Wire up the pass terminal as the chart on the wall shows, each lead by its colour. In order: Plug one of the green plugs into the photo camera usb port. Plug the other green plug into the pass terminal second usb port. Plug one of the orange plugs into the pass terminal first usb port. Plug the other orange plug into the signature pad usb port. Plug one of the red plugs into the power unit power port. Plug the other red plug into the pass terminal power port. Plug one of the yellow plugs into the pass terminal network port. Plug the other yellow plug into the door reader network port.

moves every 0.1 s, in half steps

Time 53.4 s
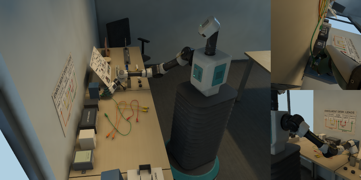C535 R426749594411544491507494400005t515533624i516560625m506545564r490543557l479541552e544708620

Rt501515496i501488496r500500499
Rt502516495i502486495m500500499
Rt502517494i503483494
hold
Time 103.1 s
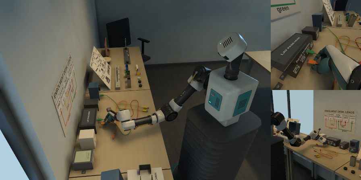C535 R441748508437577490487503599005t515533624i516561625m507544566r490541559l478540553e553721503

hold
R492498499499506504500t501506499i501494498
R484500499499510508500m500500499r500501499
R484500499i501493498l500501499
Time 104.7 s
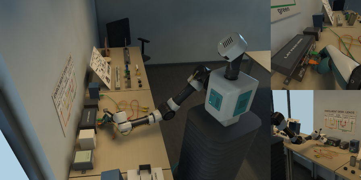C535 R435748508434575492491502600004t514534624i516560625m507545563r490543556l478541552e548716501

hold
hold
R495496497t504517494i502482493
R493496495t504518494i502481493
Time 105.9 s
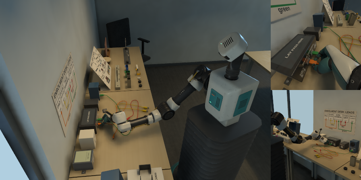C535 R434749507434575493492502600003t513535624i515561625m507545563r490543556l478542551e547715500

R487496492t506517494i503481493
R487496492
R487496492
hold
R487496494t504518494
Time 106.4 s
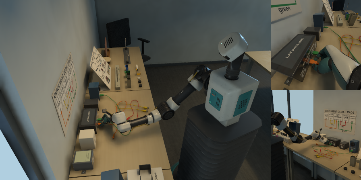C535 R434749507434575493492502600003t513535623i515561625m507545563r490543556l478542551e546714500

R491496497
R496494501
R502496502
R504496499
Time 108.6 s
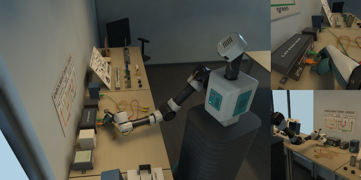C535 R438749508436577495492500600013t515527624i515566625m506544569r490541561l478541555e550718501

Rm500500502
R504496499m500500502r500500502l501499503
Rm500500502r500500502
Rm500500502r500500502l500500502
Rm500500502l500500501
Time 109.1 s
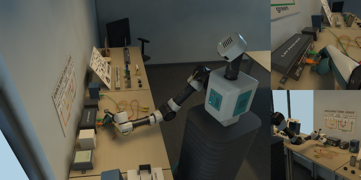C535 R438749508436577495492500600013t515527625i515567625m506544572r490541565l479539560e550718501

Rm500500502r500499501
R500498500m500500502r500499501
R496500503t500506500i500495500m500500502
hold
Rt500506500i500495500
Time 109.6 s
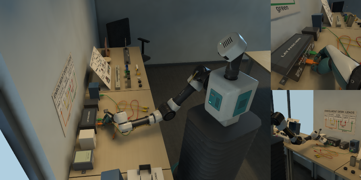C535 R437749508436577495492500600007t515531625i515564626m506544574r490540566l479539560e549717501

Rt500505500i500494500
Rt500505500
Rt500506500i501494500
Rt500500499i501494500
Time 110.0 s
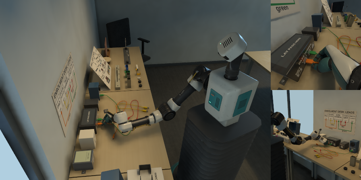C535 R437749508436577494492500600000t515536625i516558626m506544574r490540566l479539560e549717501

Ri501494500
Rt501506498i501495498
Rt501513497i501491496m500500497r500501498l500500498
Rt502518494i503486493r500500497l501500497
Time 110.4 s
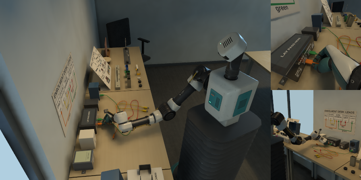C535 R438749509436577495492500600000t515537624i516555626m506544574r490540565l479539559e549717501

Rt501515496i502488495m500500497
Rt501509497i501492497m500500497r500500497l501501497
R499494496t501510497i501491496m500500497r500500497
R499494494t501506498i501493498m500500497l500500498
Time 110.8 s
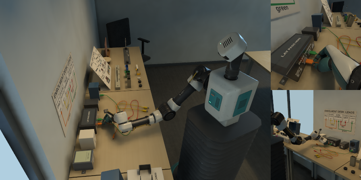C535 R437749508436577495492500600000t514540624i516556625m506544570r490540561l479540555e549717501

R497494494t501507498m500500497r500500497l500500498
R495494495t502509497i502490497m500500497l500500498
R491494495t502510497i502488496m500500497r500501497l500501498
R487494494t502512496i502486495m500500497l500501498
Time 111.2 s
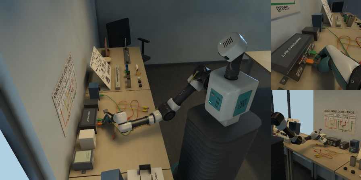C535 R437749508437577495492500600000t514540624i516557626m506544566r491540559l479540553e548716500

R485494494t503513495i503485494m500500497
R485494494t504514495i503483494m500501498r499501499l500501499
R483494493i503483493m500501498r499501499l500501499
hold
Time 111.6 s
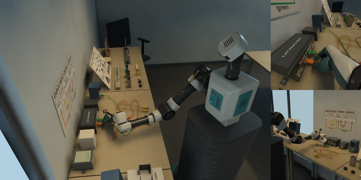C535 R437749508437577495493500600000t513541623i516557626m506545563r490542557l478541552e547715500

R483494493t504514495r500501499
hold
hold
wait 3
R482492491
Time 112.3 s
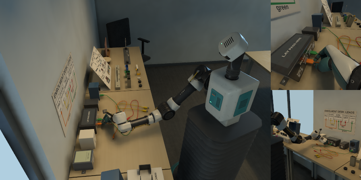C535 R437749508437577495493500600000t512541623i516557626m506545563r490542556l478542551e547715500

R482492489
R482494487
R482494489
hold
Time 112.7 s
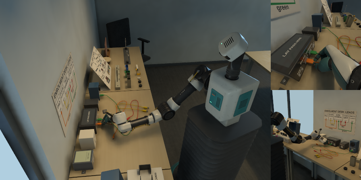C535 R437749508437577496493500600000t513541623i516557626m506545563r490542556l478542551e547715499

hold
hold
hold
R489494496
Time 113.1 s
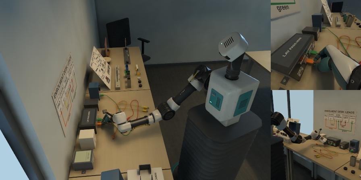C535 R437749507437577496493500600000t513541623i516557626m506545563r490542556l478542551e547715499

R498494498
R502496502
R504496501
R500496500
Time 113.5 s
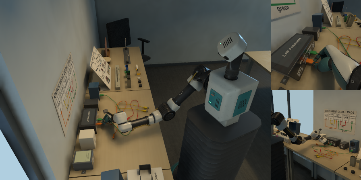C535 R437749508436577495492500600000t514540624i516556625m506545563r490542556l478542551e548717500

R496496499
hold
hold
R498496498i503484494r500501500
R500496498t502508497i502490496m500500502r500500502l500499501
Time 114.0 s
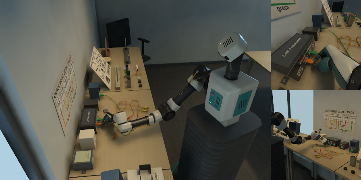C535 R437749508436577495492500600000t514540624i516556626m506545563r490543556l478542551e548716500

Rt501496500i500501499m500499505r500499503l500499503
R502494500t501488501i499509500m500497508r500498508l501497506
R502486500t501487500i499511500m500499509r500499505l501498507
R504478499t501488500i499511500
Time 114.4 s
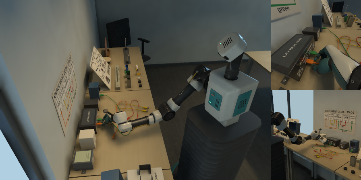C535 R437748508436577495492500600009t515529624i515564625m507543572r490541563l479539558e549717500

R510472498t500495500i499505500r500500502
R518468501t500499500i500501500m500500502r500500502l500500501
R529464502
R535468503t500501500i500499500r500500502
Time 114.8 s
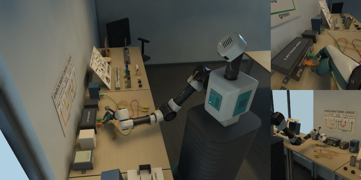C535 R441742508436577494492500600013t515527624i515567625m507543574r490541565l479539559e551719501

R527478502
Rr500499501
hold
hold
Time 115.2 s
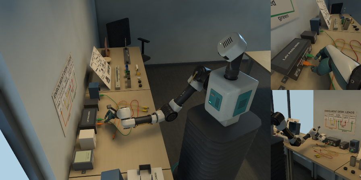C535 R443740508436577494492500600013t515527624i515567625m507543574r490540566l479539559e553720502

hold
hold
R517488495502492500500t500504500i500496500
R531482493506482497500
R533484489508472497500t500504500i500496500
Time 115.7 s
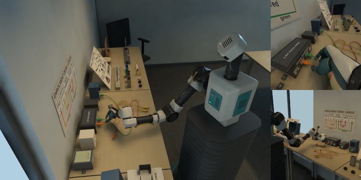C535 R446739507437577492486499599009t515530624i515564625m507543574r490540566l479539559e556723503

R526488488510466496500t500501500i500499500
R522492486512464496500t500505499i500495499m500500499r500500499
R522494486512466496500t500502500i500498500m499500500r499500500
R520496485510466496500t500505499i501495499m500500499r500500499
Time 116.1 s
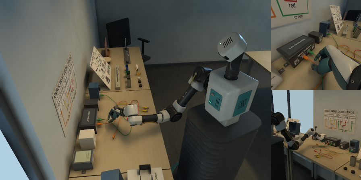C535 R451738504443580483461492592003t515533624i516560625m507543574r490540566l479539559e563727507

R518496483510464498500t500498500i500502500m500501500r500500501
R518496483512464498500t500505499i501495499m500500499r500500499
R518498483512464498500t499497501i499503501m500500501r500500501
R518498483510464500500t500504499i500496499m500500499r500500499
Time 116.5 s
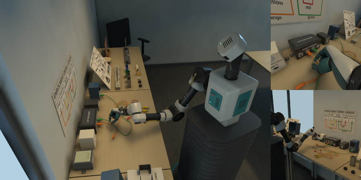C535 R455738500450583476439486578000t515536623i516558625m506543574r490540565l479539559e567730512

R518498483510466502500t500497501i499502501m500500501r500500501
R516500485510466502500
R516500483510464502500
R516502483510464502500i500501500
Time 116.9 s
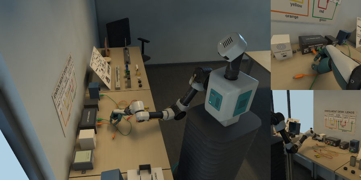C535 R458739497456585470421480558004t515533624i515560626m506543574r490540566l479539559e572731517

R515502481511464504500
R514504484511466504500
R514504484509466505500
R514506484509464507500
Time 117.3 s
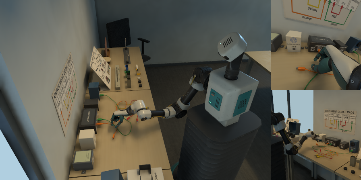C535 R460740493462586466410474534004t515533624i516560625m506544575r490540566l479539559e574732522

R514508484509466507500
R514514486507472505500
R510516488505478505500
R507512493
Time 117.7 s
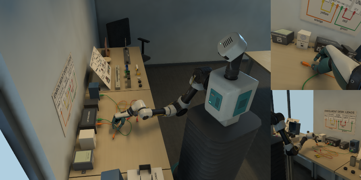C535 R463744490466587464406468513004t515533624i516560625m506544575r490540566l479539559e576732527

hold
hold
hold
hold
R501506482500500498500
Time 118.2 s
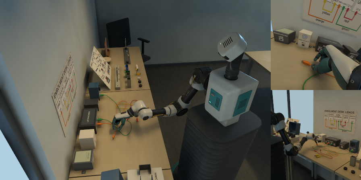C535 R463745489466587464406468512004t515533624i516560625m506544575r490540566l479539559e577732527

R501518465
R501524465498500498500
R501524478
R500516488500500500500
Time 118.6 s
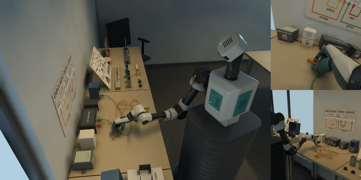C535 R463750483468587463405470512004t515533624i516560625m506544575r490540566l479539559e577733520

R501510496
R498504500501500506500
R496504501502500510500
R492506501502500510500
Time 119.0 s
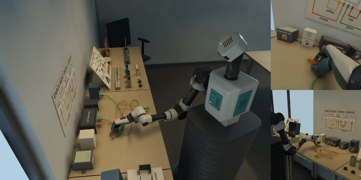C535 R461751483463585463407465511005t515533624i516561625m506544575r490540566l479539559e578733519

R492506499501500508500
R492504499
R490504502499500496500
R488504502497500482500
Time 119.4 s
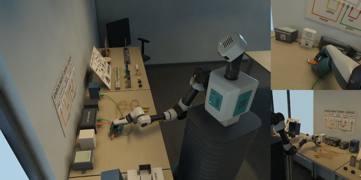C535 R459752484463585463407465512005t515533624i516562626m506544575r490540566l479539559e577733519

R488504502498500472500t500499500i499500500
R490502500497500468500
R490502500496500464500t499498500
R490504500498500462500
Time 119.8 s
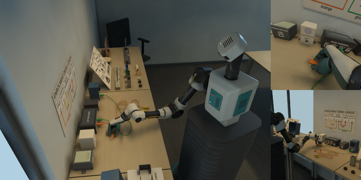C535 R457753484485590460401489512006t516532624i515563626m506544575r490540566l479539559e567729519

R492504501498500464500t499498500
R496502501498500476500
Rt498498500
hold
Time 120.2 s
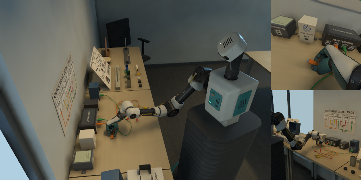C535 R456753484498591459401503512007t515530624i515562625m506544575r490540566l479539559e559725518

Rt499504500i500495500
Rt500505500
Rt501505500i501494500
Rt501503499i501496498
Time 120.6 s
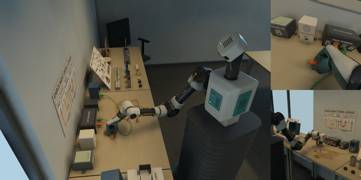C535 R456753484498591459401503512005t514532625i515560627m506544575r490540566l479539559e559725518

Rt501507498i501492497m500500498r500500498l500501499
Rt501512496i502488495m500500497r500500497l501500497
Rl501501497
Ri502488496m500500497r500500497
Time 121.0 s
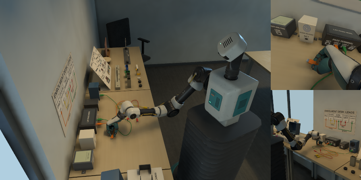C535 R456754484498591459401503512004t515532624i516559625m506544572r490540563l479539557e559725518

Rm500500497r500500497l501501498
Rm500500497l500500498
Rm500500497r500500497l500500498
R504498499
R505484507500508500500m500500497r500501497l500501498
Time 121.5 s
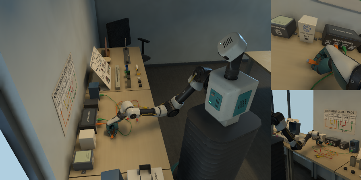C535 R456754484498591459401503512004t515532624i516559625m507544568r490540560l479540554e559725518

R508466515498518500500
R510458523498526502500t501510497i501490497m500500497r500501498l500501498
R511466529498532502500t501506498i501493498m500500497r500501498
R511474531496534503500i501494499m500501499r500502499
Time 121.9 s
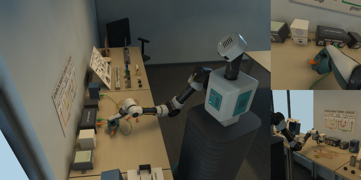C535 R457747489490591459405503530005t515532624i516560625m507544565r490541557l478541552e562727519

R511478531496534501500t501506499r500501501l500500501
R511480531498536500500t501505499m500500501
R513482532498536500500m500500502
R513484530498536502500t501506499i501493498
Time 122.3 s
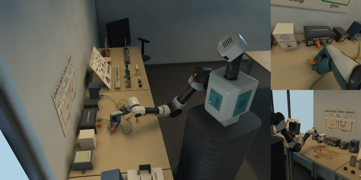C535 R459744496479589461415504553005t515532624i516560626m507544565r490542558l478541553e565728520

R513484530498534502500i501494498
R513486530498534502500l501500501
R513486530498536502500
R511488531498536502500
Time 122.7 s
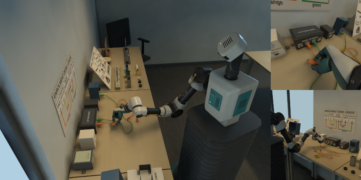C535 R461741503468588466432503573005t515532625i516560626m507545566r490542559l479541554e567729520

R511490531498536502500r500500501
R513492528498534500500
R513492528498534502500
R511494529498534502500
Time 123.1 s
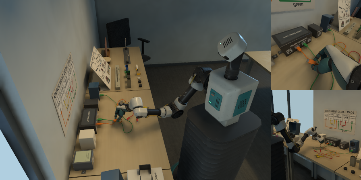C535 R463740510458587474453504588005t515532625i516560626m507545566r490542559l479541554e567729518

R510500525500530502500
R506500515500518502500
hold
hold
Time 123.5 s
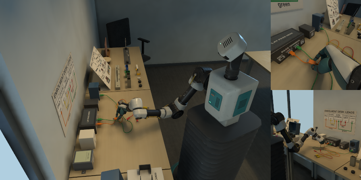C535 R464740514454587480466504594005t515532625i516560626m507545566r490542559l479541554e567729518

hold
B502502504
B507506516
B513512533
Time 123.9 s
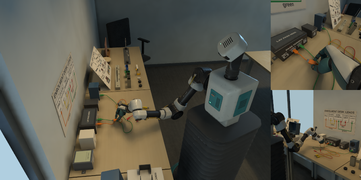C535 R462740507455587478463504593005t515532625i516560626m507545566r490542559l479541554e566729515

B520519549
B524524560
B526526566
R502496498 B526526566
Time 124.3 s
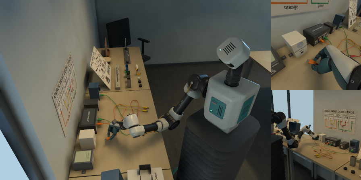C535 R454740462460587471447503585005t515532625i516560626m507545566r490542559l479541554e556729491

R504496502500502500500 B524524561
B520520550
R503494504500500500500 B515514536
B507506518
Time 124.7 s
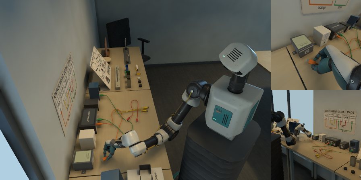C535 R454740429464587467437503577005t515532625i516560626m507545566r490542559l479541554e550729469

hold
hold
hold
hold
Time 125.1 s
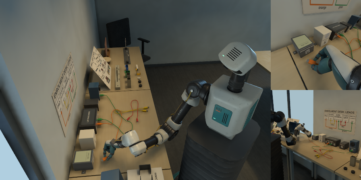C535 R454740430464587466436504577005t515532625i516560626m507545566r490542559l479541554e549729468

hold
hold
hold
hold
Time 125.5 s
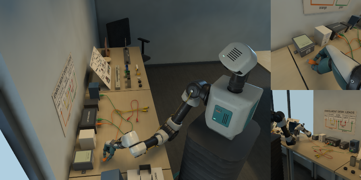C535 R454740429464587466436503577005t515532625i516560626m507545566r490542559l479541554e549729468

hold
hold
R502496498
hold
hold
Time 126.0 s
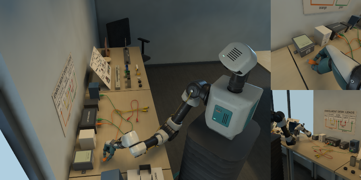C535 R454740429464587466436503577005t515532625i516560626m507545566r490542559l479541554e549729468

hold
R504492513500514502500
R504490523498528502500
R503494529497536504500
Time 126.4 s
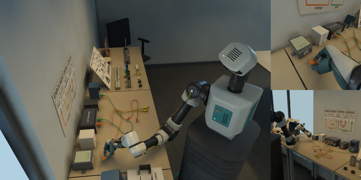C535 R454740432460587469444504583005t515532625i516560626m507545566r490542559l479541554e549729467

R502498531499538504500
R500502531499540504500
R496504530499540504500
R492508529500538502500
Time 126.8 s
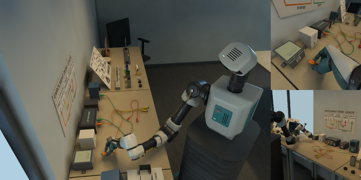C535 R453741439451585481470503595005t515532625i516560626m507545566r490542559l479541554e547728464

R488512528500536502500t502506498i500495498
R484516521500528502500
R483516513500518502500
R489508506500510502500
